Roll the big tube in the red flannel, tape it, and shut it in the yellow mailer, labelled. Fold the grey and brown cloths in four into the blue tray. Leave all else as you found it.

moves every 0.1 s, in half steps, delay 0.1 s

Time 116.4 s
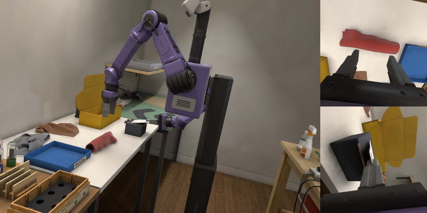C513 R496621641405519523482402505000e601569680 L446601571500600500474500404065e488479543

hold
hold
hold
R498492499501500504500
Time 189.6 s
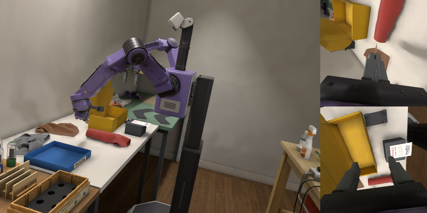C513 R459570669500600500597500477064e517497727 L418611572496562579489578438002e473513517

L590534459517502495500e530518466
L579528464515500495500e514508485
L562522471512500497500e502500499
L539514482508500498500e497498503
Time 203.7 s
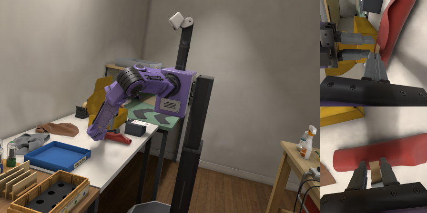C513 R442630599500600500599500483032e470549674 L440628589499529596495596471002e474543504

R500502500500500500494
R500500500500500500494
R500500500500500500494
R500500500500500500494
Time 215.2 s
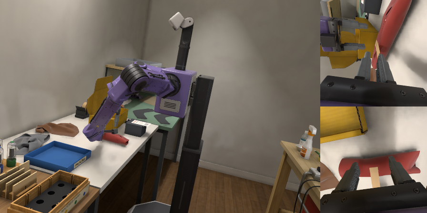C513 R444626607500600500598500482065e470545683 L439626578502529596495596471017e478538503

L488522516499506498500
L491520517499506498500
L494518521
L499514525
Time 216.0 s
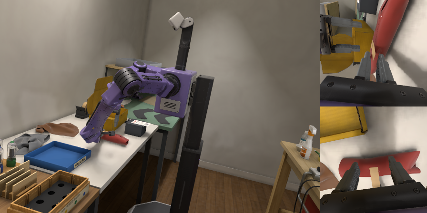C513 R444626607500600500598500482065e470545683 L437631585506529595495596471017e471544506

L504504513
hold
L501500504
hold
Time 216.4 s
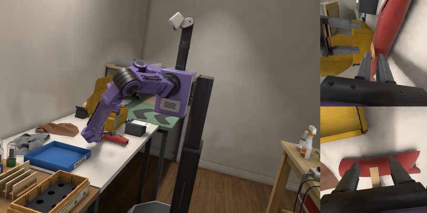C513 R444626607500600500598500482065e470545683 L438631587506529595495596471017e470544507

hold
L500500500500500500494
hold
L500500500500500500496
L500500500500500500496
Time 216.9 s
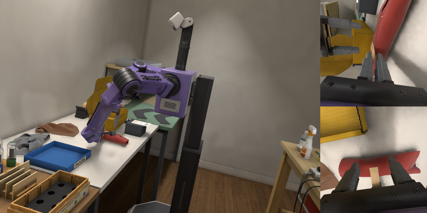C513 R444626607500600500598500482065e470545683 L438631587506529595495596471007e470544507

L500498500500500500497
hold
L500498500500500500497
L500500500
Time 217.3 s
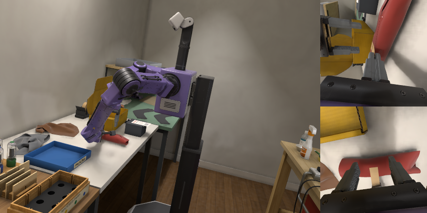C513 R444626607500600500598500482065e470545683 L438631587506529595495596471001e470544507

hold
L500500500500500500504
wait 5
L500498500
L499496498
L499492496
L498490494
L499492488
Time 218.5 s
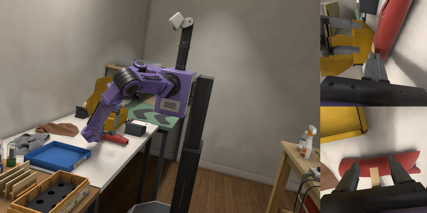C513 R444626607500600500598500482065e470545683 L438631587507529595495596471002e470544507

L497494484
L497498484
L497498484
L497498484
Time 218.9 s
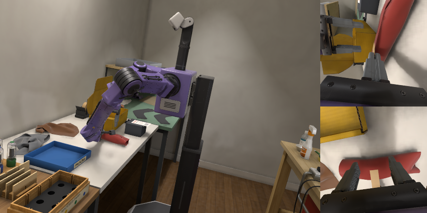C513 R444626607500600500598500482065e470545683 L437630585506529595495596471002e471543506

L497498484
L498498486
L499500490
L500500494
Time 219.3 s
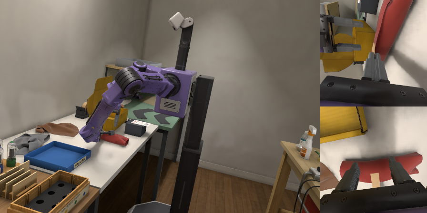C513 R444626607500600500598500482065e470545683 L437630582506529595495596471002e472543506

hold
hold
hold
hold
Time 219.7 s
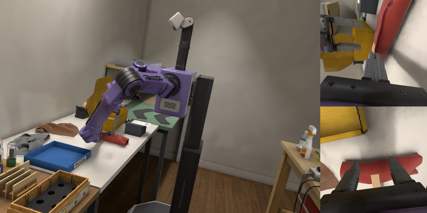C513 R444626607500600500598500482065e470545683 L437630582506529595495596471002e473543505

L499498498
L499498496
L498496492
L499496490
L499496490
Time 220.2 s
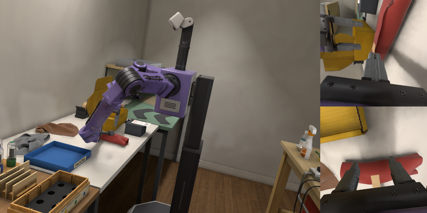C513 R444626607500600500598500482065e470545683 L437629581506529595495596471002e473543505

hold
L499498496
hold
hold
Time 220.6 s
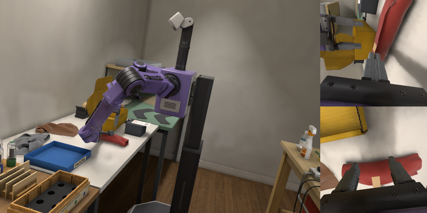C513 R444626607500600500598500482065e470545683 L437629580506529595495596471002e474543505

hold
hold
hold
R499500488496500501500
R495502475492500502500
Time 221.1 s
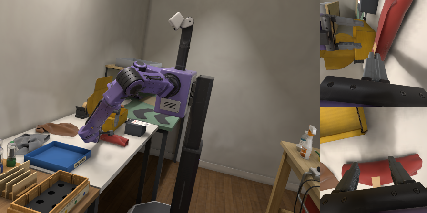C513 R444626607500600500598500482065e470545683 L436629580506529595495596471002e474543505

R491506455486500502500e499522484
R486508439480500504500e499534482 L500502500
R485510429476500505500
R482508426475500505500 L501504502
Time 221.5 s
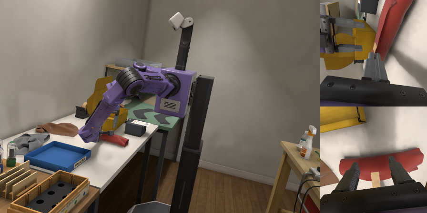C513 R442627602499600494598500482065e470547681 L436629580506529595495596471002e474543505

R485508434478500504500
R488506445482500503500
R492512467488500503500 L500504500
R497516482492500502500 L500506500
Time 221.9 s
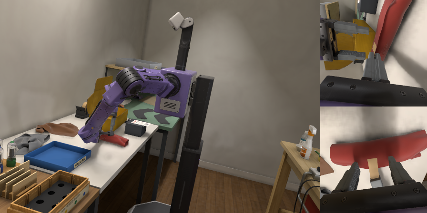C513 R440628591498599483598499482065e470552677 L436629580506529595495596471002e473543505

R501520496 L501506502
R501520502 L501506502
R499518502 L501506502
R501516502
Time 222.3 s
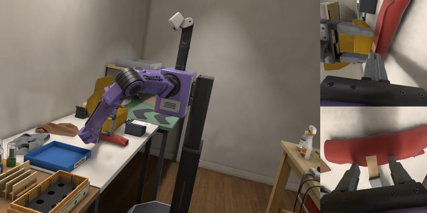C513 R440631589497598480598500483065e470554676 L436630580507529595495596471002e473544505

R500512500
R501508502e500510500 L501502502
R502504506e499508504 L501502504
R503504510e499506511 L502502508
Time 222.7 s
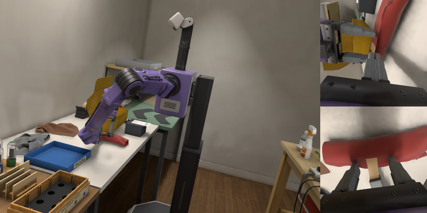C513 R440633589497598480598500483065e470555676 L437631580506529595495596471002e472544505

R502502514 L501502512
R503502516 L503502516
R504500520 L502502520
R504500522 L505500524
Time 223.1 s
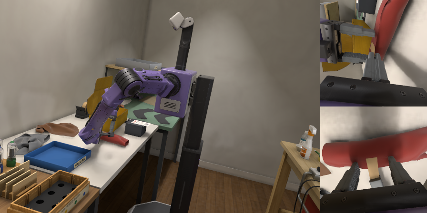C513 R440633591496598480598500482065e470555678 L437631581506529595495596471002e472544506

R504500526 L504500526
R505500525 L506500527
R504500528 L506502527
R506500527 L506500527
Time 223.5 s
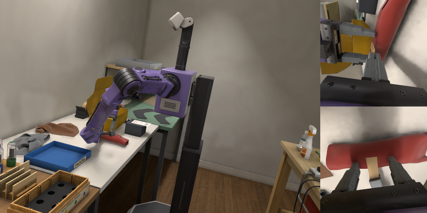C513 R440633595496598480598500482065e470554681 L437631585507529595495596471002e471544507

R505500530 L504500528
R507502529e500498529 L505500530
R506502527e501504531 L504502528
R506502527e501502525 L506500527
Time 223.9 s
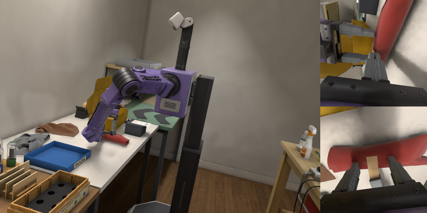C513 R441633599496598480598500482065e470553685 L438632589507529595495596471002e469545508

R505502525e501500525 L505502525e492506507
R504502526 L505500525
R505504524 L505502524
R502502522 L504500522
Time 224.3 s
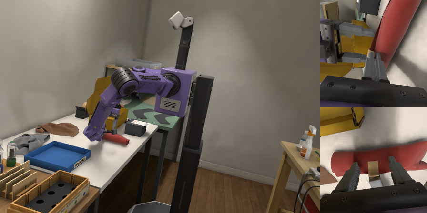C513 R442633603497598480598500483065e470553690 L439632594507529595495596471002e467545509

R503502518 L504500520
R503502516 L503500516
hold
hold
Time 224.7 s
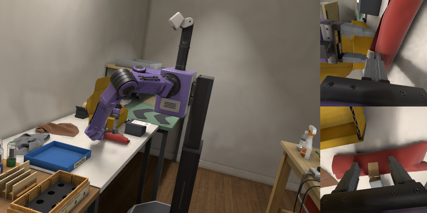C513 R443634606496598480598500482065e470552692 L440632597507529595495596471001e467546510

hold
L501500502
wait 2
R500492500
R499484498498500501503
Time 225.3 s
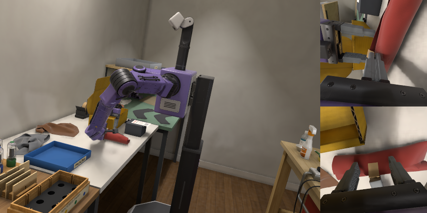C513 R443634607497598480598500482065e470552693 L440632597507529595495596471001e466546510

R497472497496500501500
R495466491
R494468479492500500500e499496498
R492478465490500501500e499506488
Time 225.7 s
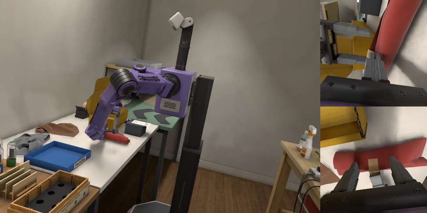C513 R442630606496598478598500482068e470550694 L440632597507529595495596471001e466546510

R491486455488500501500e499512482
R492492450488500501500e497514476
R492500450e499516469
R493510454492500502500e499522469
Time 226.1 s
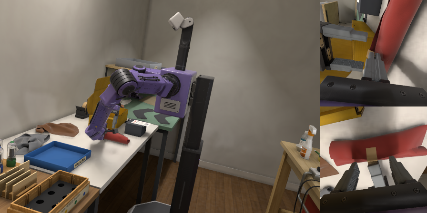C513 R441627599496596473598499482068e470551691 L440632597507529595495596471001e467546510

R492514461
R495518470
R497518482
R498520494
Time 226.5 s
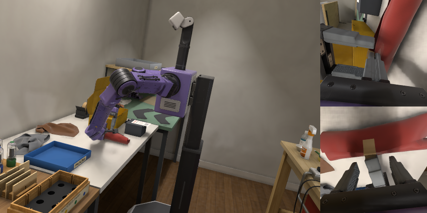C513 R440630593495595470598500483068e470554686 L440632597506529595495596471001e466545510

R500520500
R501520504
R501516504
R501512504
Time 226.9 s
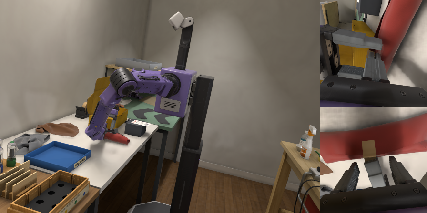C513 R440633593495595470598500483068e470556685 L440632597506529595495596471001e466545510

R499506504
R500502508
R501500510
R502498514
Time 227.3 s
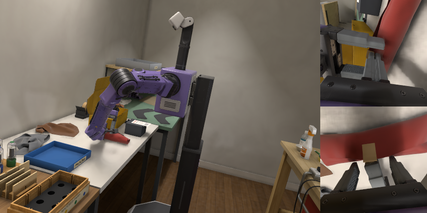C513 R440634594495595470598500483069e470556685 L440632597506529595495596471002e466545510

R505496515500500500497
R505496517500500500496
R503496518
R503496518500500500503
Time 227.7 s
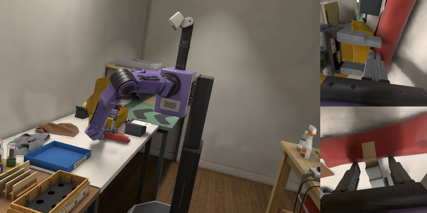C513 R440633596495595470598500482065e470556688 L440632597506529595495596471002e466545510

R503498518e502504520
R504498520e502504522
R503498518e502504520
R503500516e501498516
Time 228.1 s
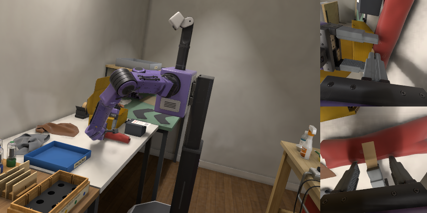C513 R441633599495595470598500482068e470555691 L440632597506529595495596471002e466545510

R501500510 Le503504497
hold
hold
L500502500
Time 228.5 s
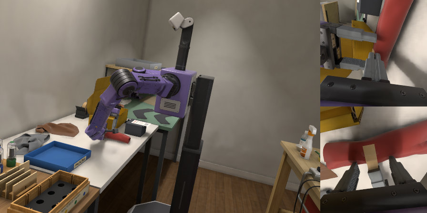C513 R441632600495595470598500482068e470554693 L440632597507529595495596471002e467546510

hold
hold
R501500502 L500500500498500501500
L500502500494500502500
R502500506 L500504500488500501500
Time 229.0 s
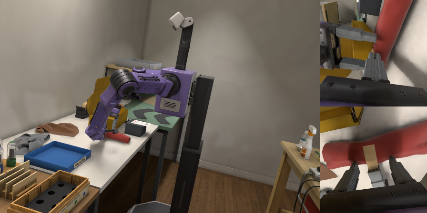C513 R441632600495595470598500482068e470554692 L440632597506530595495595471002e467546510

R502502508 L502506499484500503500
R502502508 L502506501480500504500
R500502508e501508510 L502508499480500504500
R500502508 L502508501478500504500e495470510
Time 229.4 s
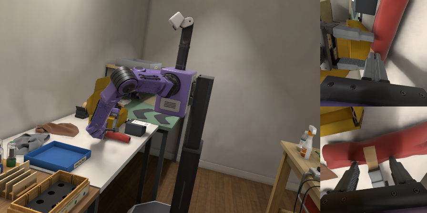C513 R441632601495595470598500482068e470554693 L440633597506537593493593463002e467543510

R501502510 L501510502478500504500
L501510502478500504500
R502502508 L501512502480500504500
L501510502482500503500
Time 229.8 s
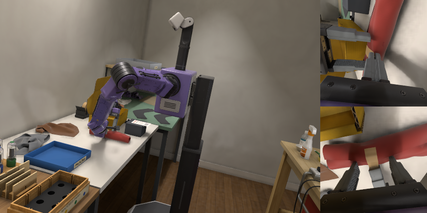C513 R441632602495595470598500483067e470554694 L440634598505547588491588453002e466539511

L502510501486500502500
L502508501490500501500
L501506504
L501504504
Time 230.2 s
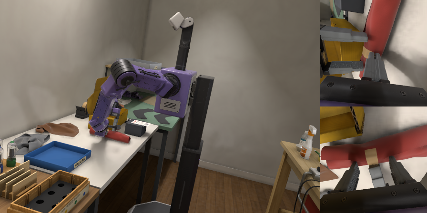C513 R442632603495595470598500483067e470554695 L440636598504554584490584447002e465536513

L502504506
L502504506
hold
hold
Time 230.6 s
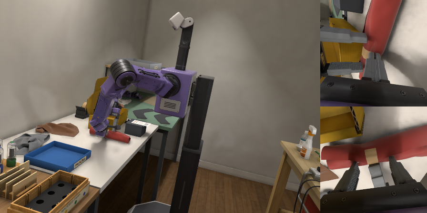C513 R442632603495595470598500482067e470554695 L440636599504554584490584446002e464537513

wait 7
L501502502
hold
hold
L499502502
hold
hold
hold
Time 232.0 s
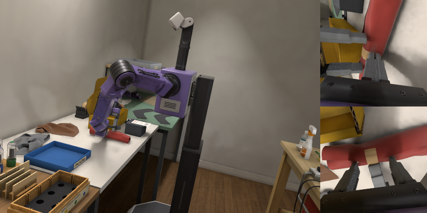C513 R442632603495595470598500482067e470554695 L440637599504554584490584447002e464537514

hold
hold
L500500500500500500512
L499500498
L498502494
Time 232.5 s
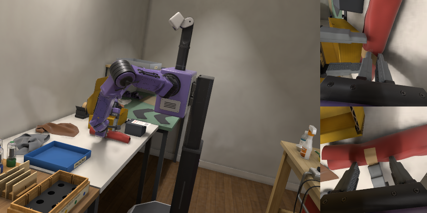C513 R442632603495595470598500482068e470554695 L440637599504554584490584446014e464537514

L498502492
L498504492
L500502492
L500498492
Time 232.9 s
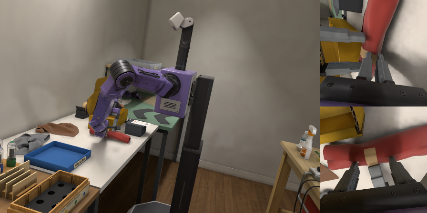C513 R442632603495595470598500482068e470554695 L440637598504554584490584447013e464537513

L499494490
L499492488
L497490484
L495488485
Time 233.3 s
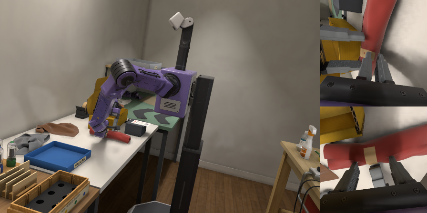C513 R442632603495595470598500482068e470554695 L440636596504554584490584447014e465536513

L496490487
L498492492
hold
hold
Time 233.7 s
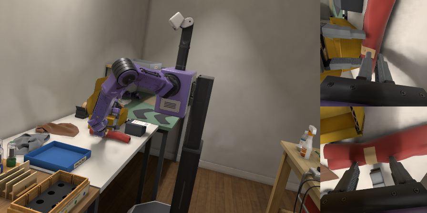C513 R442632603495595470598500482068e470554695 L440635594504554584490584447014e466535512

hold
L501498502500500500495
L501498504
L500496506500500500497
L500498508
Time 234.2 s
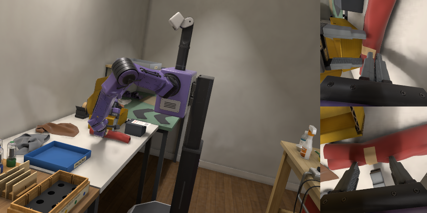C513 R442632603495595470598500482068e470554695 L440634595504554584490584447000e466535512

L501502512
L503506516
L503510516
L503512516
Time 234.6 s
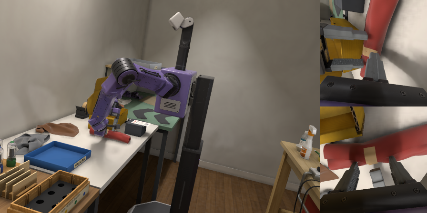C513 R442632603495595470598500482068e470554695 L440635597504554584490584447000e465536513

L502512514
L501510512
L500508508
L500506506
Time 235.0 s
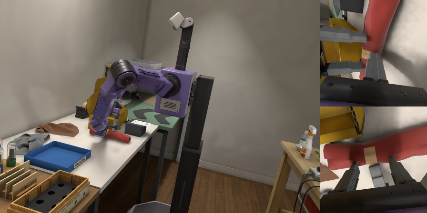C513 R442632603495595470598500482068e470554695 L440636599504554584490584447000e464537513

hold
hold
L500504500
L499504498
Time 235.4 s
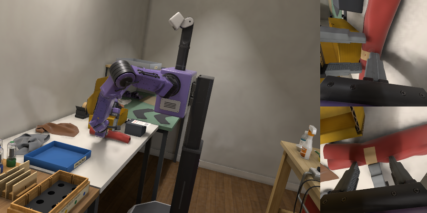C513 R442632603495595470598500482068e470554695 L440637599504554584490584447000e464538514

L499506496
L499506496
L501508496
L501508498
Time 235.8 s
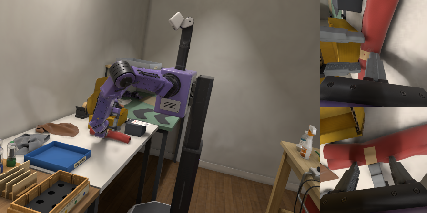C513 R442632603495595470598500482068e470554695 L440638599504554584490584447000e464538514

L499508498
hold
L498504501
hold
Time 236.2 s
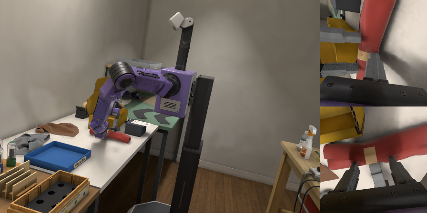C513 R442632603495595470598500482068e470554695 L440639598504554584490584447000e463539514

L500502500
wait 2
L499500496
L498500492
L499496488
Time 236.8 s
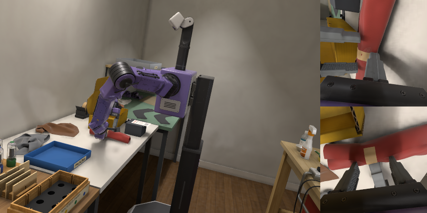C513 R442632603495595470598500482068e470554695 L440639598504554584490584447000e463539513

L497494484
L496490480
L496488480
L497486482
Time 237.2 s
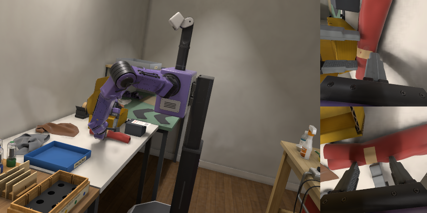C513 R442632603495595470598500482068e470554695 L440638595504554584490584447000e465538512

L499488488
hold
hold
hold
